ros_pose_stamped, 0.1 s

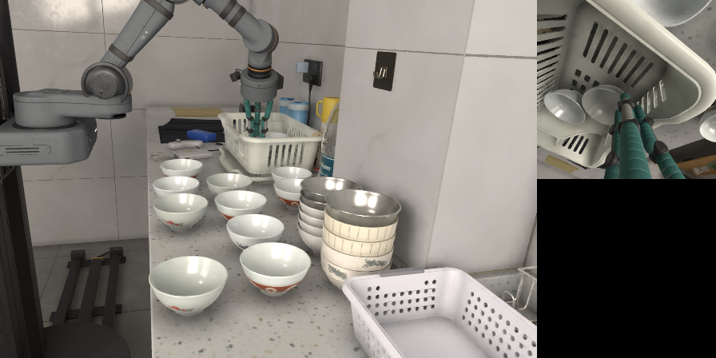R 611 36 125, 9 37 -93, -20 -91 -38, 21. Camera 301 -1156 394, 27 91 -31, 96 -27 5
pose: {position: {x: 0.6107, y: 0.0357, z: 0.1247}, orientation: {x: -0.976, y: 0.105, z: -0.027, w: 0.191}}
gripper: {position: 0.0209}

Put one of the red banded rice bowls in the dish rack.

pose: {position: {x: 0.6072, y: 0.0184, z: 0.1621}, orientation: {x: -0.975, y: 0.113, z: -0.025, w: 0.189}}
gripper: {position: 0.0318}
